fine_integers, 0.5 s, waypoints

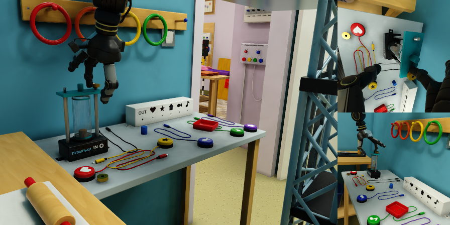R 497 319 221, 34 -5 -94, 93 -11 34, 72, tips 0 -45 176, 30 124 157, 0 51 179, -30 124 157. Camera -216 812 370, 63 -73 -25, -75 -66 3
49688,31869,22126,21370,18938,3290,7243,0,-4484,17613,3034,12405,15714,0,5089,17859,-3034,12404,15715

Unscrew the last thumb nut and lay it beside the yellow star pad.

50942,27608,22098,21428,18885,3270,6136,0,-4470,17618,3034,12431,15691,0,3989,17760,-3034,12430,15692
